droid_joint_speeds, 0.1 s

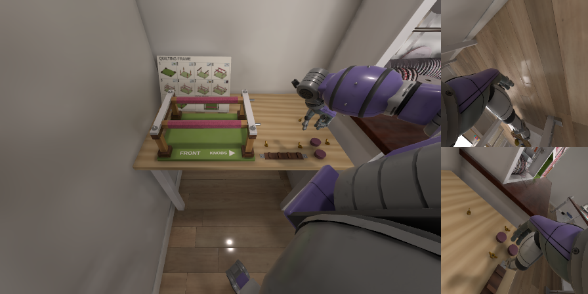R joints 134 106 -123 102 50 -97 120, 248 -635 914, 0 0 -100, -50 -86 0, 41, tips 15 19 124, 23 75 125, 6 75 125, -10 40 66. L joints 15 27 -96 33 96 -33 75, -195 247 483, -65 -65 -40, 31 -70 64, 96, tips 15 12 123, 21 -106 124, 4 -106 125, -13 -107 122. Torso joints 444. Base. Head -40 50. Camera 140 -50 1324, 49 -42 -76, -64 -76 0

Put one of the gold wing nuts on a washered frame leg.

[-0.88, -0.40, -0.09, -0.45, 0.34, 0.85, 0.54, 0.57, 0.000, 0.000, 0.000, 0.000, 0.000, 0.000, 0.000, 0.000, 0.000, 0.000, 0.000, 0.000, 0.02, 0.06, -0.04, 0.12, -0.05, 0.03, 0.10, 0.00, 0.000, 0.000, 0.000, 0.000, 0.000, 0.000, 0.000, 0.000, 0.000, 0.000, 0.000, 0.000, -0.007, 0.000, 0.000, 0.00, 0.00, 0.00]
